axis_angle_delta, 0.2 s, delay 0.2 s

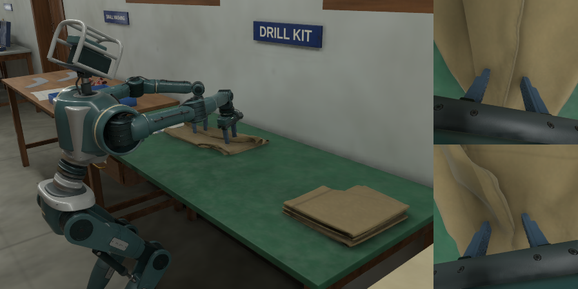R 649 -81 826, 13 0 -99, -94 -30 -13, 53. L 617 123 827, -1 -1 -100, -100 1 1, 53. Base. Camera -539 -1602 1519, 55 76 -35, 80 -60 -4

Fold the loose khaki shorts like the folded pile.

right position: 0.0 0.0 0.0; rotation: -0.09 -0.98 0.18 0.1; gripper: 4.9
left position: 0.0 0.0 0.0; rotation: 0.23 -0.96 0.17 0.1
base: 0.0 0.0 0.0
